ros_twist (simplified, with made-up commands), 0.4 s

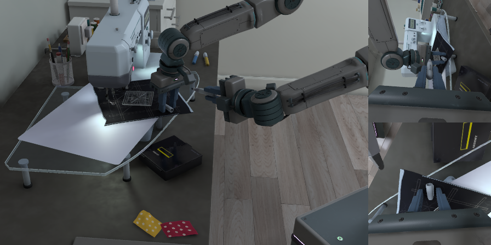R 755 -328 105, 2 -14 -99, 98 18 -1, 30. L 714 -167 211, 12 -97 -23, -7 23 -97, 13. Camera 1369 790 821, -44 -73 -52, -86 51 2

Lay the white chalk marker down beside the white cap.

right_twist: {linear: {x: -0.012, y: 0.031, z: 0.127}, angular: {x: 0.08, y: -0.01, z: -0.02}}
right_gripper: {position: 0.033}
left_twist: {linear: {x: 0.000, y: 0.000, z: 0.000}, angular: {x: 0.00, y: 0.00, z: 0.00}}
left_gripper: {position: 0.000}
